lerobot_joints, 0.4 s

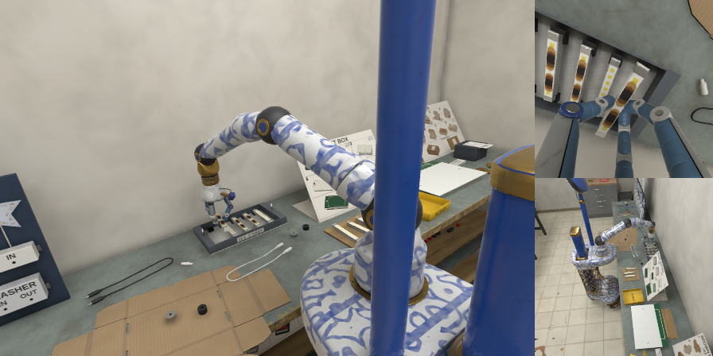R joints -12 58 9 59 -9 63 -63, 649 172 81, 1 0 -100, 11 99 0, 10, tips 0 -23 147, 6 4 146, -6 4 146. Torso joints 586. Base. Camera -280 452 594, 82 -44 -36, -51 -86 -10
{"j1.pos": -12.0, "j2.pos": 58.1, "j3.pos": 8.9, "j4.pos": 58.7, "j5.pos": -8.8, "j6.pos": 63.0, "j7.pos": -63.0, "grip.pos": 7, "thumb_x.pos": 0.0, "thumb_y.pos": -23.2, "thumb_z.pos": 146.5, "index_x.pos": 6.4, "index_y.pos": 4.2, "index_z.pos": 145.9, "middle_x.pos": -6.0, "middle_y.pos": 4.3, "middle_z.pos": 146.4, "t1.pos": 585.9, "forward.pos": 0.0, "left.pos": 0.0, "turn_left.pos": 0.0}

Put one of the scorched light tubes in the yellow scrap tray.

{"j1.pos": -3.7, "j2.pos": 42.3, "j3.pos": 6.4, "j4.pos": 82.5, "j5.pos": -5.3, "j6.pos": 55.3, "j7.pos": -57.0, "grip.pos": 0, "thumb_x.pos": 0.0, "thumb_y.pos": -14.4, "thumb_z.pos": 143.2, "index_x.pos": -1.0, "index_y.pos": -2.5, "index_z.pos": 140.9, "middle_x.pos": 2.9, "middle_y.pos": -3.2, "middle_z.pos": 140.6, "t1.pos": 585.8, "forward.pos": 0.0, "left.pos": 0.1, "turn_left.pos": 0.0}
